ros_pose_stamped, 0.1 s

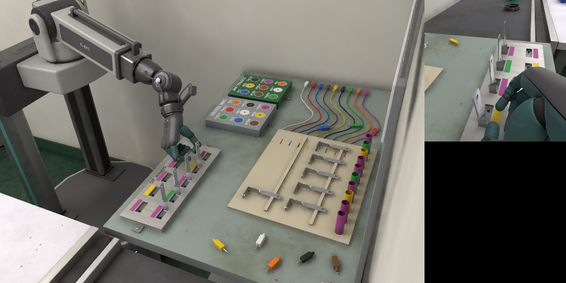R 663 -204 838, 60 7 -79, -7 -99 -13, 4, tips 18 31 104, 18 64 105, 6 36 87, -9 31 79, -18 32 71. Base. Camera 1158 -954 1517, -41 71 -57, 89 45 -7
pose: {position: {x: 0.6635, y: -0.2038, z: 0.8381}, orientation: {x: -0.946, y: 0.054, z: -0.316, w: 0.053}}
gripper: {position: 0.0037}
thumb: {thumb_x: 0.0177, thumb_y: 0.0314, thumb_z: 0.1038}
index: {index_x: 0.0180, index_y: 0.0644, index_z: 0.1048}
middle: {middle_x: 0.0062, middle_y: 0.0359, middle_z: 0.0865}
ring: {ring_x: -0.0090, ring_y: 0.0314, ring_z: 0.0793}
little: {little_x: -0.0177, little_y: 0.0319, little_z: 0.0705}
base: {forward: 0.0000, left: 0.0000, turn_left: 0.000}

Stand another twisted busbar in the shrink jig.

pose: {position: {x: 0.6637, y: -0.2040, z: 0.8404}, orientation: {x: -0.946, y: 0.054, z: -0.316, w: 0.053}}
gripper: {position: 0.0036}
thumb: {thumb_x: 0.0177, thumb_y: 0.0305, thumb_z: 0.1037}
index: {index_x: 0.0180, index_y: 0.0641, index_z: 0.1048}
middle: {middle_x: 0.0061, middle_y: 0.0361, middle_z: 0.0868}
ring: {ring_x: -0.0085, ring_y: 0.0317, ring_z: 0.0790}
little: {little_x: -0.0174, little_y: 0.0322, little_z: 0.0711}
